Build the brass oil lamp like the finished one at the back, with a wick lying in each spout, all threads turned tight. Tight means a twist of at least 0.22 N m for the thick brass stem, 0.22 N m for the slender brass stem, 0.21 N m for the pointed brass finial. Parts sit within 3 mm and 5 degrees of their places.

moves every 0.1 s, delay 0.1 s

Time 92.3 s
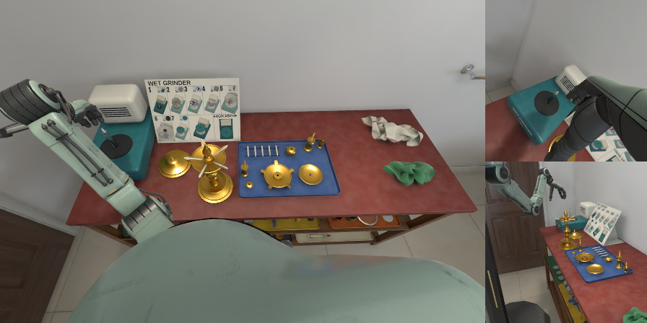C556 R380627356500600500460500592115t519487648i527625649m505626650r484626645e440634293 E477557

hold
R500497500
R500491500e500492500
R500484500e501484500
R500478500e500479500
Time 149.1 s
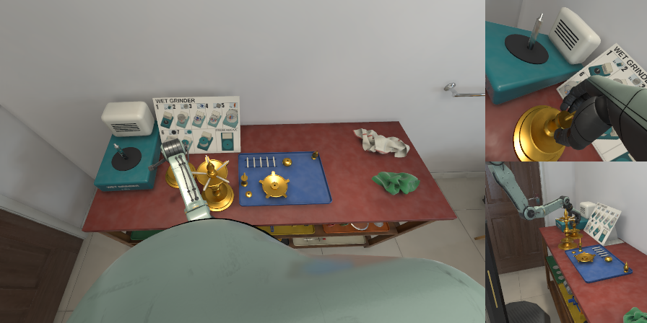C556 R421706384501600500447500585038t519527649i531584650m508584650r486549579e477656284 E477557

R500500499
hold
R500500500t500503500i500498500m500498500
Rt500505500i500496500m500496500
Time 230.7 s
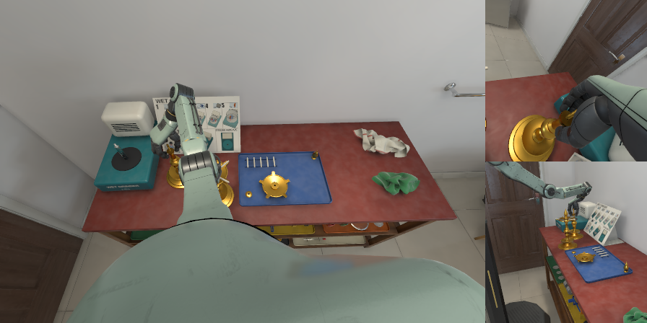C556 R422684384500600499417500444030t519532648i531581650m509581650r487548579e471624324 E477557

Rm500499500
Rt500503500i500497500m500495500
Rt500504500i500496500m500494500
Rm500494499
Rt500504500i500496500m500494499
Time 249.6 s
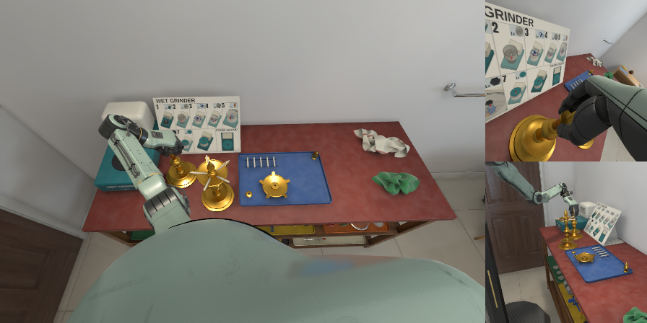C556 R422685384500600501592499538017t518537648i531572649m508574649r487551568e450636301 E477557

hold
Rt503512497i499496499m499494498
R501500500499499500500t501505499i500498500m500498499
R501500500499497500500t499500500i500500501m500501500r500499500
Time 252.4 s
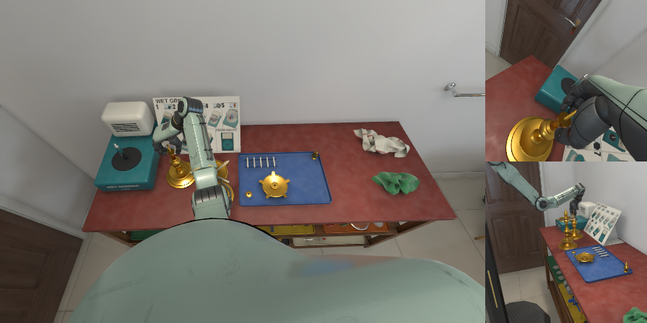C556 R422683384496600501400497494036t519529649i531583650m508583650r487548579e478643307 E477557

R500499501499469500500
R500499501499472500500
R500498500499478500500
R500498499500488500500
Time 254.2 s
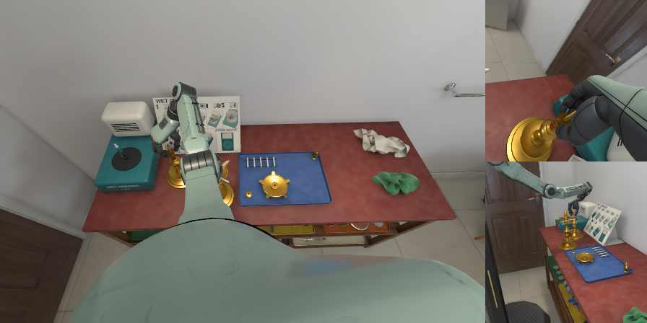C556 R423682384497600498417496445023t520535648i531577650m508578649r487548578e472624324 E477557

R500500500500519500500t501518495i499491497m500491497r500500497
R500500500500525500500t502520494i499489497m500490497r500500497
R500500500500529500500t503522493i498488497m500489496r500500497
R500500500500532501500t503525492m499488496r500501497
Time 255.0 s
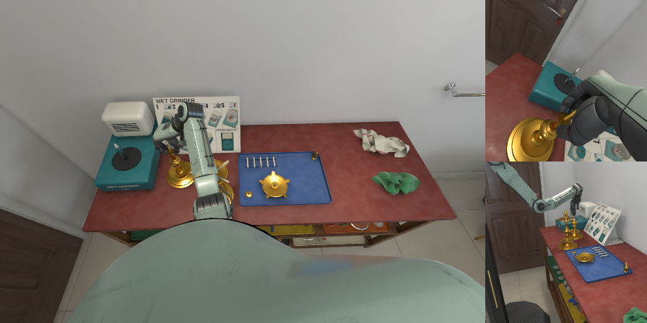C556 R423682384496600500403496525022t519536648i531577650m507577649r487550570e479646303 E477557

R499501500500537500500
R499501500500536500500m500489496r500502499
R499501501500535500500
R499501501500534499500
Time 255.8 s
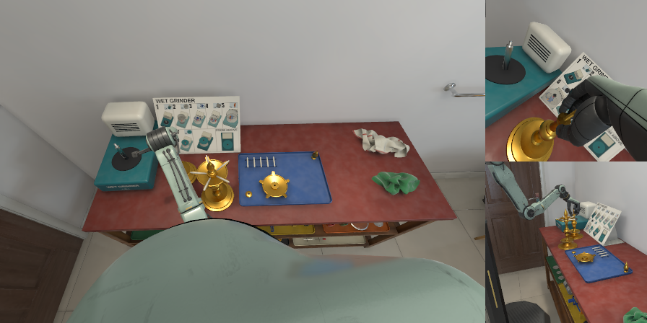C556 R422683384498600504477495597022t519535648i531576650m508576649r487552568e475656283 E477557

R499502501499536499500
R500502502499537499500
R500502502500537499500
R500502501500537499500
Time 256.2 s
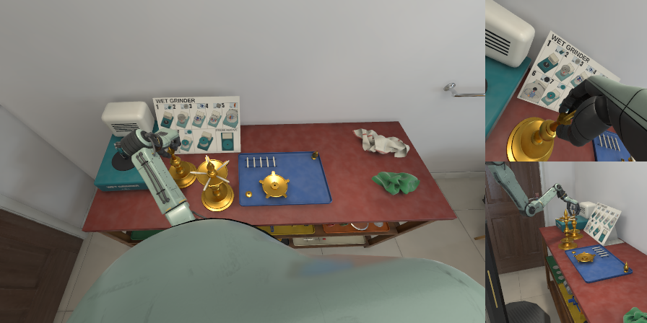C556 R422683384501600505538495592022t518535648i531576650m508576649r487552568e464652286 E477557

R500502501499534499500
R501502501499520499500
R501501501
R501501500499501500500t507526491i498490496
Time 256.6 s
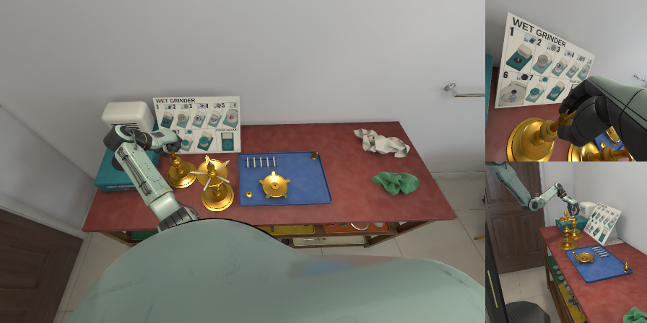C556 R422683384503600504564495576021t516535648i531575650m508577649r487552568e458647291 E477557

hold
hold
R501502501499514499500
R500501502499525500500
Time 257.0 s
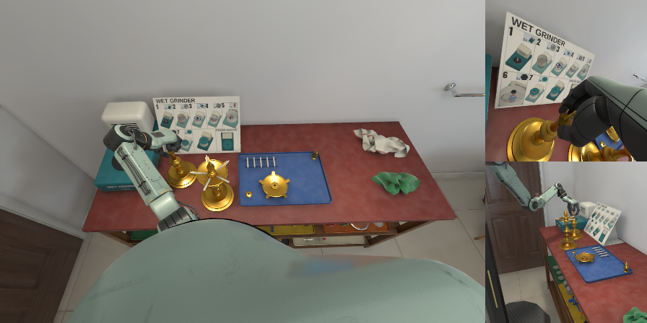C556 R422683384502600504567495574021t517535648i531575649m508577649r487552568e457647291 E477557

R500501502499518500500t508526492
Rt511526492
hold
R501501501499501500500t513526491m499487495
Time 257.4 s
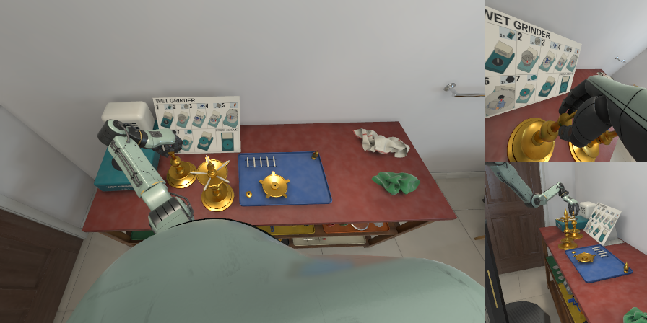C556 R422683384503600504581495559021t514536648i531574649m508578650r487552568e452641296 E477557

R501501501
R501501501499502500500t514526491
R501501501499508500500
R501501502499514500500
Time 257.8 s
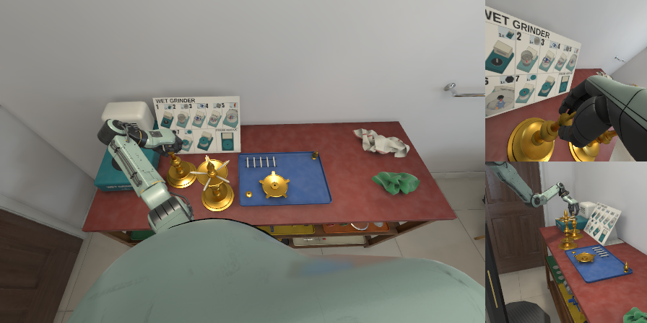C556 R422683384503600503582496557021t514536648i531574649m508578650r487552568e452641296 E477557

R501501502499511500500t515526491
hold
Rt517527491
hold
Rt513521494i498493498m500490496
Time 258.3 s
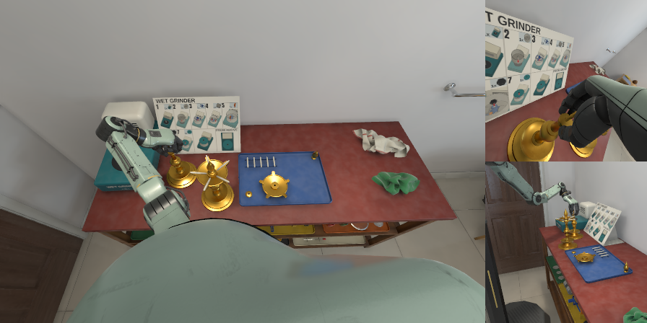C556 R422683385504600503588496547021t514535648i531574649m508578650r487552568e450637300 E477557

Rt505507499i499498500m500496499
R501500501t500499500i500501500m499500500
R501499501m500501500
R501498500t501500500i500501500m500501500
R500494500499499500500t501500500i500501500m500501500
R500488500500497500500t501499500i500504500m500503500
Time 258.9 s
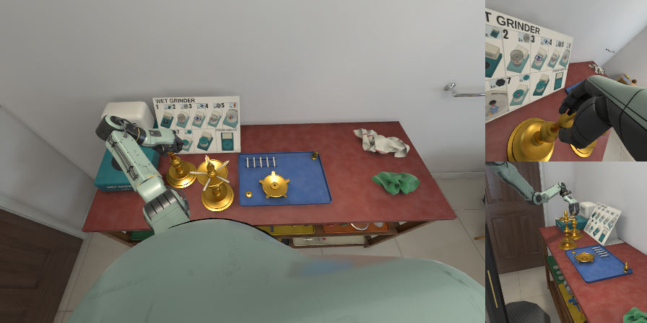C556 R422682384504600502588496547026t512532648i531575649m508579650r487552568e450637299 E477557

R501481499500495500500t503494500i500508500m500506500r500498503
R501475499499494500500t505494500i500509501m500506500r500497507
R500468500499492500500m501504500r500497508
R500465500500491500500t504498501i500504501r500498508
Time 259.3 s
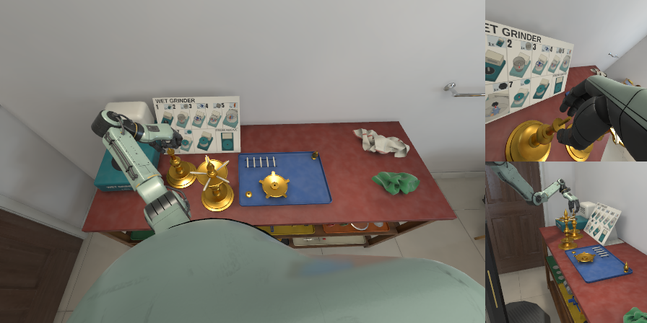C556 R422672385503600502584496554038t516527648i531583649m507585650r487549572e450638299 E477557

R500468499500492499500
R500475499500493499500r500500503
R500486500500496500500r500500502
hold
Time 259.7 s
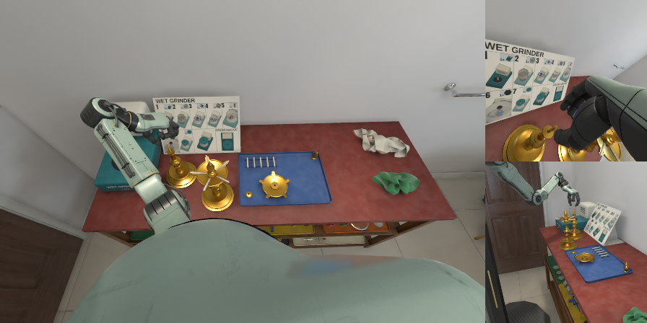C556 R422660384503600503578495563041t519526649i531586650m508586650r487548578e450637299 E477557

hold
hold
hold
Rt500496500i499506501m499496497
Rt500485502i496518503m498480484
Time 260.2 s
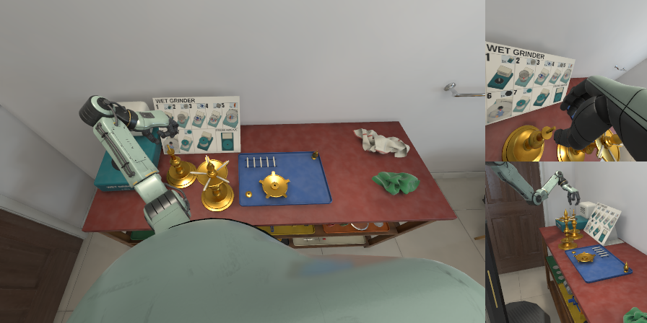C556 R422659384503600503577496564041t519526649i531586650m508586650r487548580e450637299 E477557

Rt501473501i493529501m498468462
Rt501470499i493528498m500473451
Rt501477497i493522495m501487458
Rt500485497i495512497m501497480
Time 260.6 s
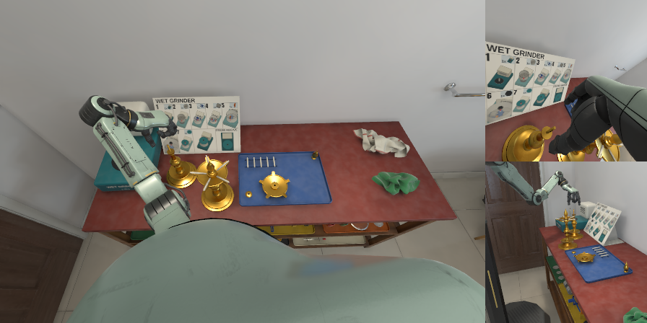C556 R422659384503600503577496564063t520502650i525613652m506555614r487548580e450637299 E477557

Rm501499493
Rm500500496
hold
hold
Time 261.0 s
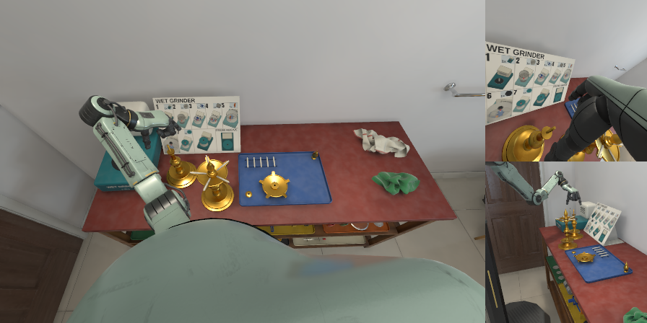C556 R422659384503600503577496564083t520487647i520625648m508552591r487548580e450637299 E477557

hold
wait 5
R509499499501501501500t500503501i499491502
R519497498503502502500t500507501i499487501
R528496497505503503500t500510501i500486501
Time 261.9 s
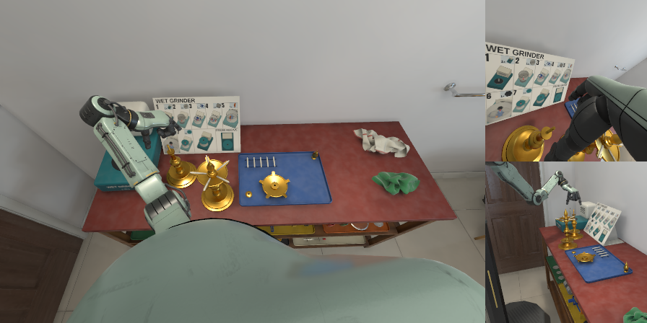C556 R423659384503600504577496563082t520487648i520624649m507552590r487548580e451638299 E477557

R535494498507504505500t500511500i500488500
R542493501510505506500t500510500i500490500
R547492503512505506500t500511500i500489495
R550492503514506505500t500511500i501489489
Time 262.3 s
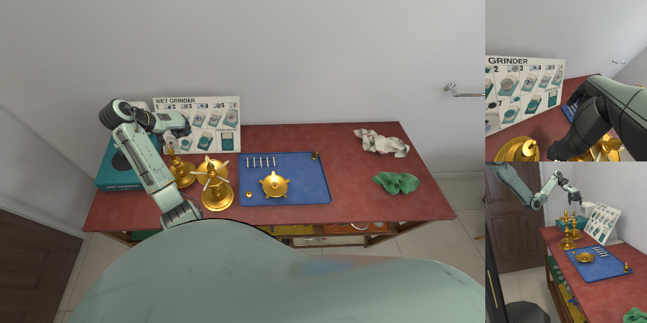C556 R441656385495598517582494557058t520501649i519604650m507552590r487548580e464648293 E477557

R551493503514507504500t500510496i502490484
R552495503514507503500t500511489i502491485
R551498501513507502500t501510484i501497492
R551502499512508501500t502509484i501498497
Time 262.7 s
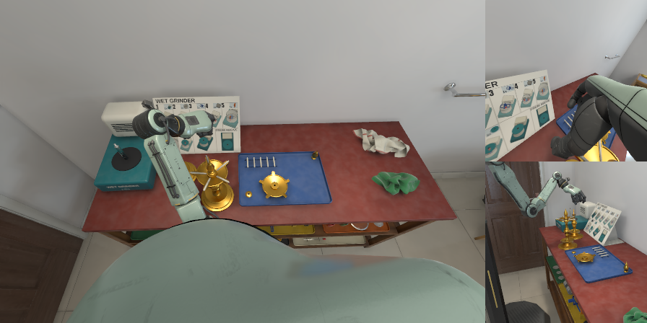C556 R461653387491593536587490548039t520514645i521591634m507552590r487548580e474655286 E477557

R551505497510509499500t501505490i500499499
R550509494508508498500t500501499i500499499
R548512492506508497500t499503502i500495498m500500498r500500498
R547516490504508497500t500501499i500499500m501500500r500501500
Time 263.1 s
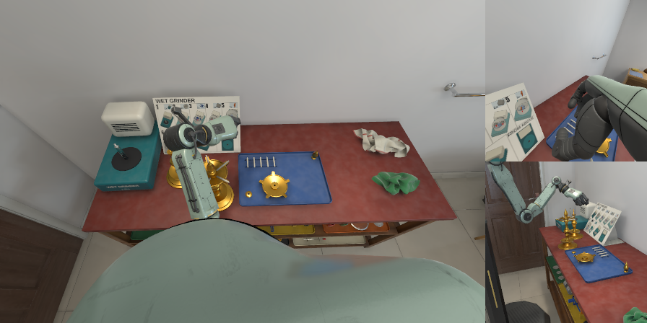C556 R483655386496586550592484536029t522522630i522589630m507552590r487548580e484660276 E477557

R545520488502507497500t500502499i500497499m500500499
R543524487500506497500t501500497i500502501m500500501r500500501
R541526486498506498500
R539529485497506499500
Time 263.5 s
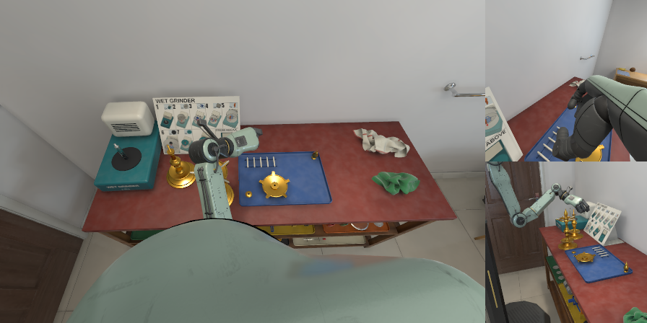C556 R504663381504585553594479526026t521524630i522586630m508553589r487549579e491664265 E477557

R536532485496505500500
R533535485495503501500
R531538486495503503500
R528542487495503504500
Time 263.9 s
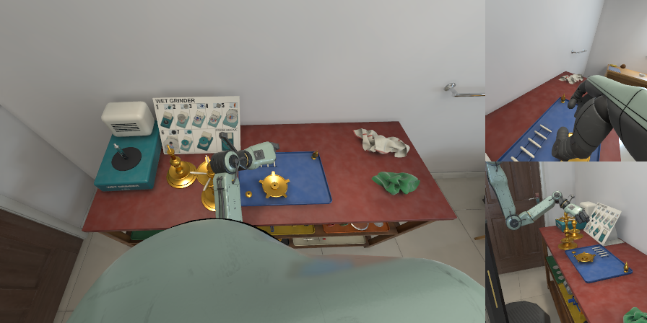C556 R521677374507588548596481521027t522524629i522588631m508553589r487548580e494665257 E477557

R525543488495502505500
R522545489496502505500
R519546492497502506500
R515545494498502506500
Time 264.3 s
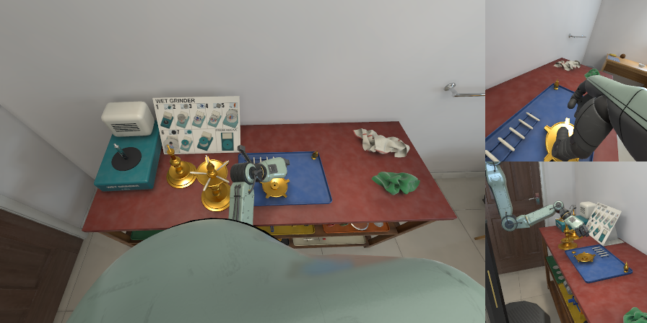C556 R533700368500591540598491518027t522524629i522588631m508553589r487548580e496666251 E477557

R512542495499502505500
R509537496500502504500
R506531497
R504523499501501501500
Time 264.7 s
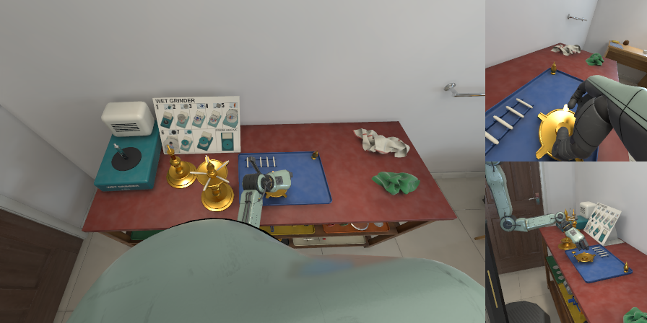C556 R538716366495592539599499516027t522524629i522588631m508553589r487548580e496666250 E477557

R503516499501501501500
R501508500
R500502500
hold
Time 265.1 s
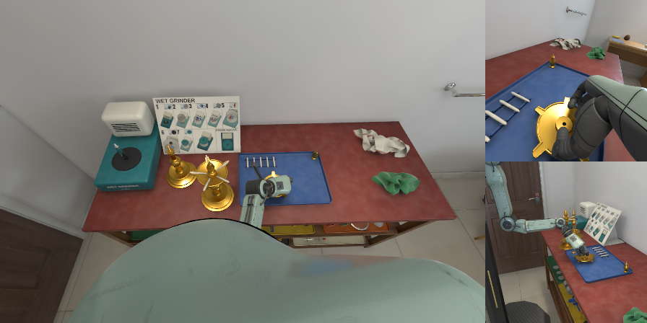C556 R539724366494591540599500515027t522524629i522588631m508553589r487548580e496666250 E477557

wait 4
R500499499
hold
hold
hold
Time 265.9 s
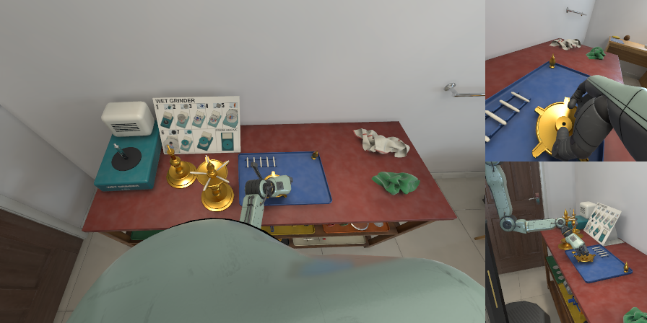C556 R539723366494591540599500515027t522524629i522588631m508553589r487548580e496666250 E477557

R500504501
R501508502
R501510502
R500512501
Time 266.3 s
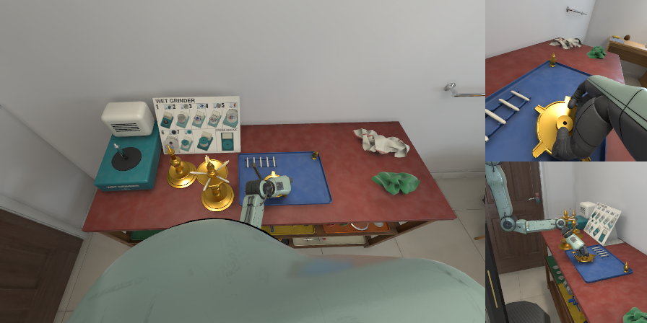C556 R539726366494591540599500515027t522524629i522588631m508553589r487548580e496666251 E477557

R499512500
R500510499
R500507500
R500505500
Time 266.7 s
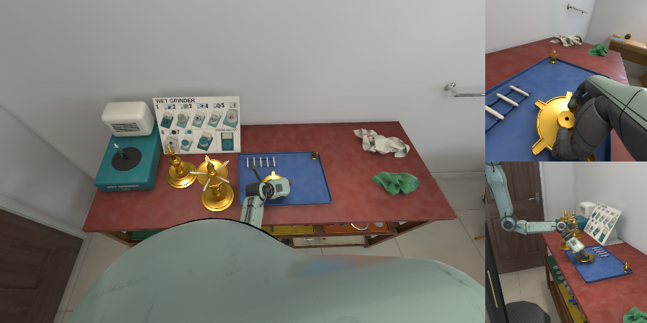C556 R539731366494591540599500515027t522524629i522588631m508553589r487548580e497666252 E477557

hold
hold
Rt500502500i500498500
Rt500505500i500495500
hold
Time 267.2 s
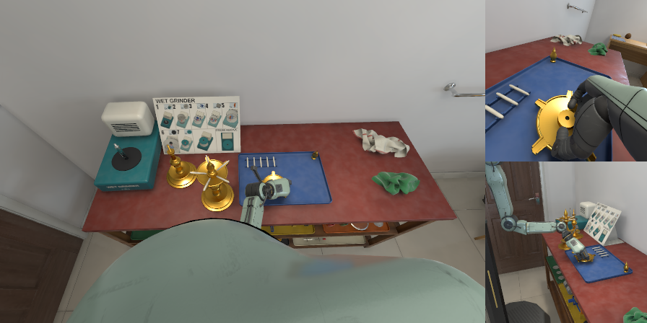C556 R539731367494591540599500515027t522524629i522587631m508553589r487548579e497666252 E477557

Rt500505500i501495500
Rt500504500i501495500
Ri501495500
Rt500503500i499500500
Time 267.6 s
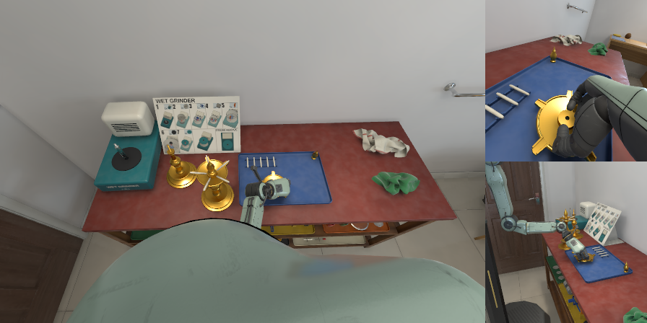C556 R539731367494591540599500515019t523529629i523582631m508553589r487548579e497666252 E477557

Rt499503500
Rt499503500i500501500
Rt499501499i500496499
Rt500506497i502490497m500500497r500500497
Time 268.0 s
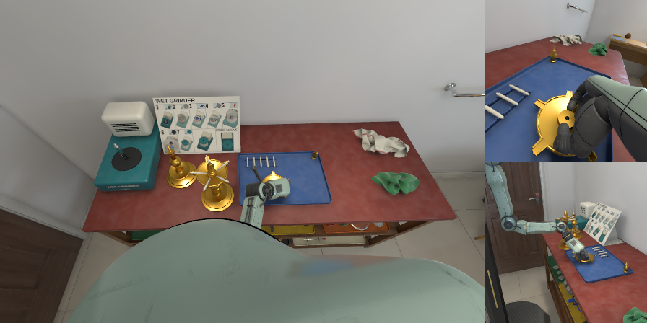C556 R539731367494591540599500515016t523532629i523582631m508553589r487548579e497665252 E477557

Rt501512495i503485494m500500496r500500496
Rt501515494i503485493
Rt501516494i503484493m500500496r500500497
Ri502484493m500500496r500500497
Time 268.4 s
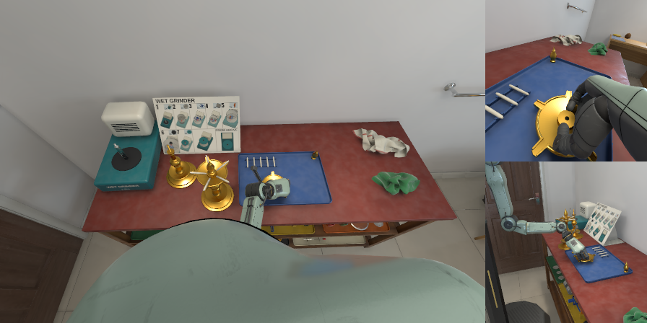C556 R539731367494591540599500515016t523531629i524580631m508553586r487548576e497666252 E477557

Rr500500497
Rm500500496r500501497
Rm501500496r500501497
R500499500
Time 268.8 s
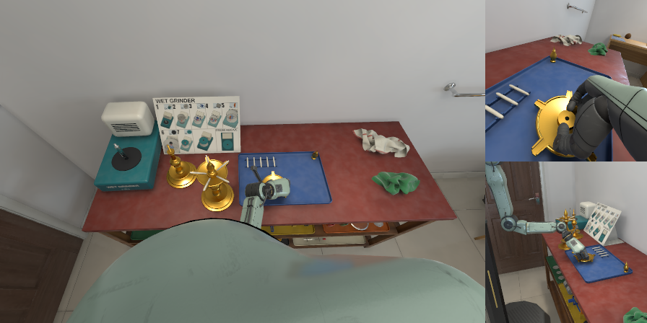C556 R539731367494591540599500515016t523531629i523580631m508553580r487549572e497666252 E477557

R500496500m500500497r500501497
R500492500t501514494i503486494m500501497r500501497
R500488500t501516493i503485493
R500487500i503484493r500502498
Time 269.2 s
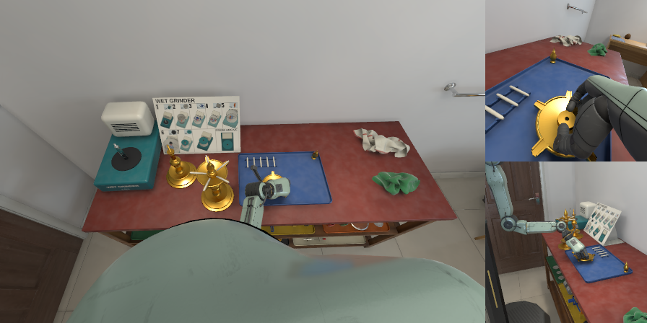C556 R539729366494591540599500515017t523531630i523580631m508553577r487550568e496666251 E477557

R500485500
R499480501500497500500
R497477503500494500500
R494472506500491500500
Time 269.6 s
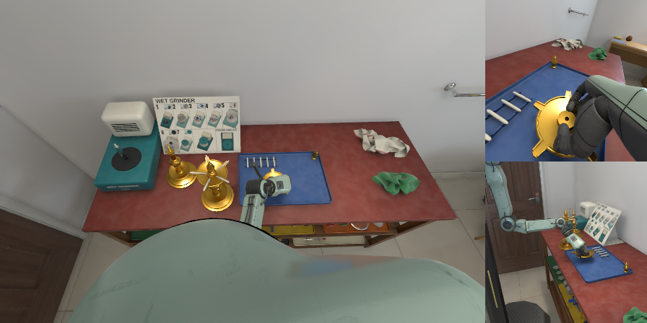C556 R538721367492591540598500519017t523531630i523580631m508554576r487552567e496666250 E477557

R491467509500489500500
R486461514500486500500
R482457517500484500500
R479456519500484500500
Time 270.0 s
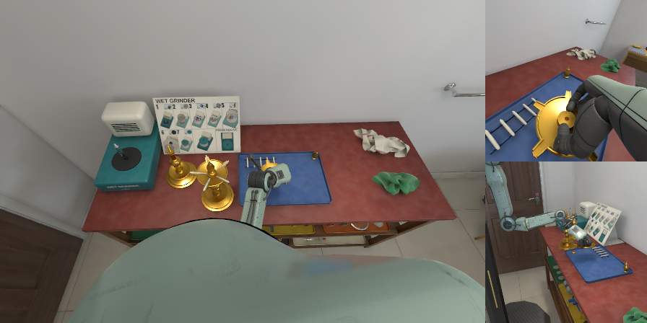C556 R533707372485591538593500536017t523531630i523580631m508554576r487552567e496666251 E477557

R476456520500485500500
R474458521500485501500
R473459521500485501500
R471460521500486500500
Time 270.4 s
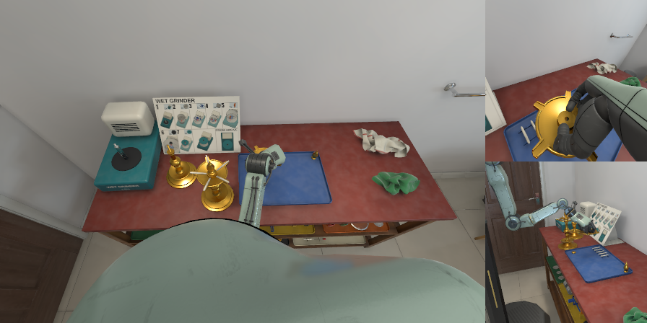C556 R522689380477592533582500557017t523531630i523580631m508554576r487552567e498665259 E477557

R470461520500487500500
R467462519500487501500
R465464518500488501500
R463466516501489500500
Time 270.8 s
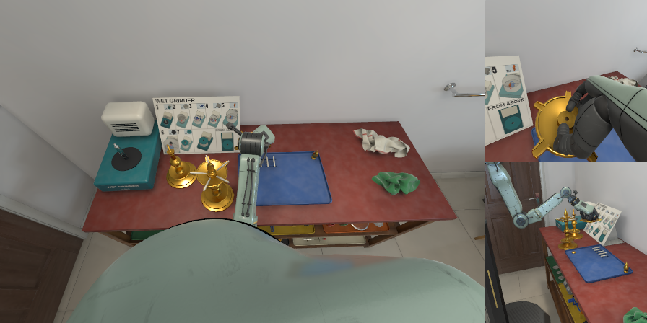C556 R508673389471592528569500572017t523531630i523580631m508554576r487552567e498662271 E477557

R461469514501490500500
R457473511500491501500
R454476508500493501500
R452480504500494500500
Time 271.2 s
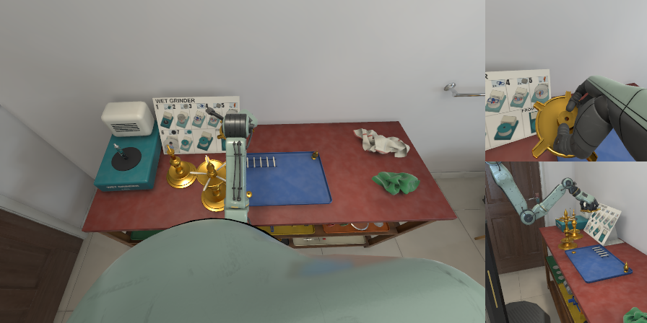C556 R489660394467592524558500581017t523531630i523580631m508554576r487552567e495659282 E477557

R451484500500494500500
R450490497500494501500
R449494494500495501500
R449497491500496500500t502517493
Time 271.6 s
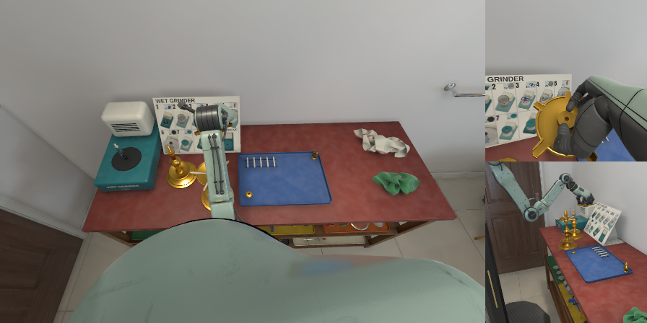C556 R467655394465592521551500586017t523531630i523580631m508554576r487552567e488656287 E477557

R450500489500497500500
R450503488500498501500
R451505487500498501500
R454507487500498500500
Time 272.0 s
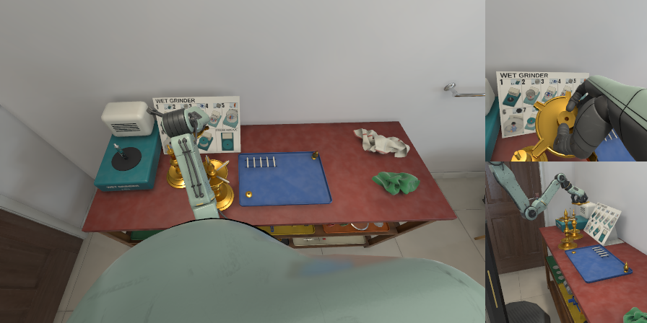C556 R444656390465591519548500588017t523531630i523580631m508554576r487552567e480656286 E477557

R459509488
R465510491
R472510493500499501500
R480508496
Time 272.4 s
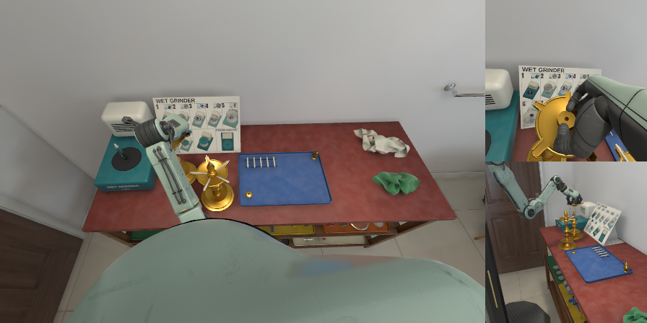C556 R427661385465592519547500588017t523531630i523580631m508554576r487552567e474656283 E477557

R487507498
R494503499
R499500499
hold
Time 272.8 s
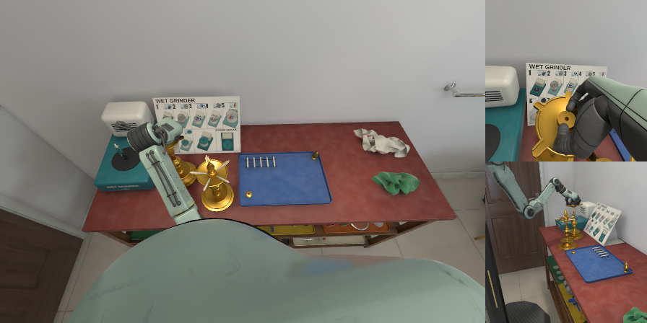C556 R422664384464591519546500589017t523531630i523580631m508554576r487552567e472656282 E477557

R501498500
R501499500
R501503500500501500500
R502508499500503500500
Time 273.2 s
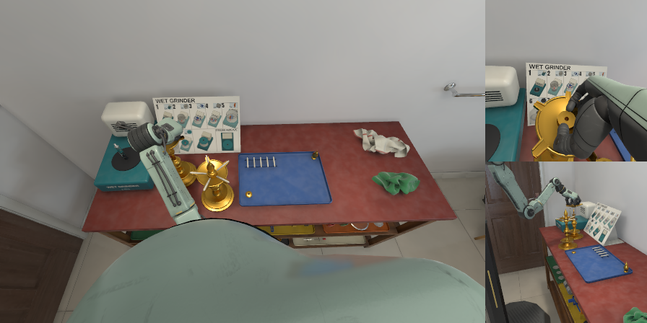C556 R422665384464591519547500588017t523531630i523580631m508554576r487552567e472656281 E477557

R501508499t503517492i502485492
R500507499
R500506500
R501506500
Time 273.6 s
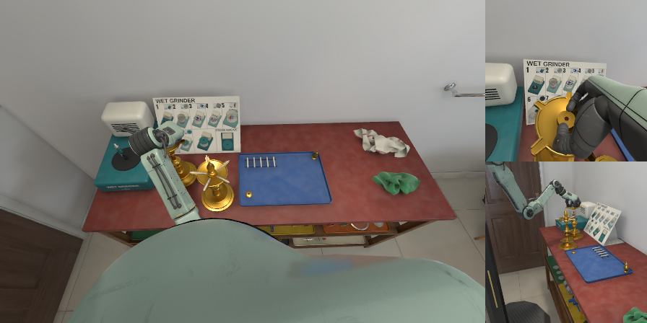C556 R422669384464591519548500588017t524531630i523580631m508554576r487552567e473657280 E477557

R501503499
hold
hold
hold
